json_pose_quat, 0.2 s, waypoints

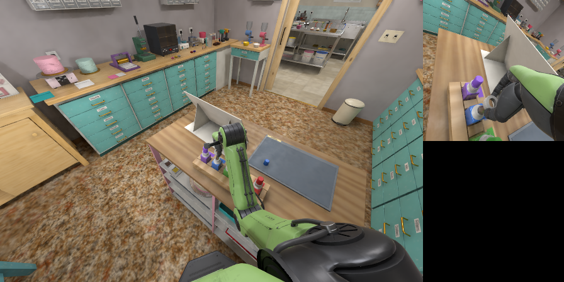R 521 -176 166, 0 0 -100, 100 -9 0, 16, tips 16 24 124, 15 66 126, 7 45 63, -11 43 56. Base. Head -17 46. Camera 127 -24 666, 66 -21 -72, -30 -95 0
{"arm": {"position": [0.521, -0.176, 0.166], "rotation": [0.001, -0.738, -0.675, 0.001], "gripper": 0.016, "thumb": [0.016, 0.024, 0.124], "index": [0.015, 0.066, 0.126], "middle": [0.007, 0.045, 0.063], "ring": [-0.011, 0.043, 0.056]}, "base": [0.000, 0.000, 0.000], "head": [-0.301, 0.801]}

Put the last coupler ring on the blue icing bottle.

{"arm": {"position": [0.520, -0.176, 0.154], "rotation": [0.001, -0.739, -0.674, 0.001], "gripper": 0.001, "thumb": [0.017, 0.036, 0.122], "index": [0.017, 0.054, 0.123], "ring": [-0.011, 0.043, 0.055]}}
